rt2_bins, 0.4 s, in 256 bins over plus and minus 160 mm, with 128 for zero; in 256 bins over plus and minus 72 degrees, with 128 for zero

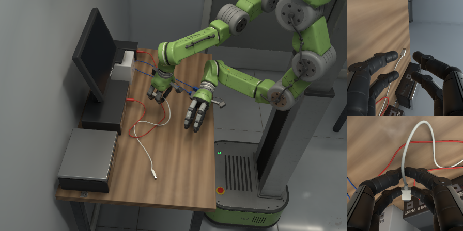R 490 118 95, 14 -14 -98, 56 83 -4, 0, tips 19 -4 145, 18 5 145, -18 15 146, -18 -12 146. L 354 260 98, 30 87 -38, 10 37 92, 22, tips 18 19 147, 18 -19 147, -18 -18 146, -18 18 146. Base. Camera 419 1145 1086, 0 -69 -73, -100 -7 6

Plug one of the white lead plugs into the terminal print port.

0 153 87 106 132 131 175 255 128 109 139 128 154 145 128 152 144 128 103 145 150 152 130 91 135 136 211 128 128 128 128 128 128 128 128 128 128 128 128 128 128 128
